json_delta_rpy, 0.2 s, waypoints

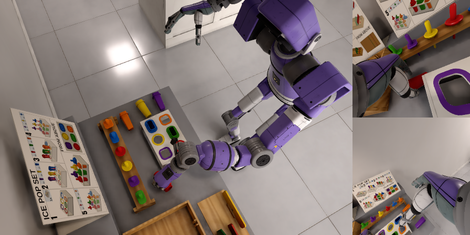R 428 -180 455, 58 45 -68, 63 -78 2, 96, tips 15 -12 123, 21 106 124, 4 106 125, -13 107 122. L 668 154 42, 0 -2 -100, -98 -20 0, 30, tips 15 -16 124, 15 -78 126, 6 -43 74, -10 -40 66. Base. Camera 788 426 1234, -23 -38 -90, -89 45 3

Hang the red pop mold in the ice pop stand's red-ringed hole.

{"right": {"position": {"x": -0.7, "y": 0.8, "z": 0.1}, "rotation": {"roll": -0.1, "pitch": 0.0, "yaw": 0.0}}, "left": {"position": {"x": -4.9, "y": 23.9, "z": 28.1}, "rotation": {"roll": -18.7, "pitch": -3.9, "yaw": 0.7}, "thumb": {"thumb_x": 0.1, "thumb_y": 0.1, "thumb_z": 0.0}, "index": {"index_x": 0.0, "index_y": -0.2, "index_z": 0.0}, "middle": {"middle_x": 0.0, "middle_y": -0.1, "middle_z": 0.0}, "ring": {"ring_x": 0.0, "ring_y": 0.0, "ring_z": 0.3}}}
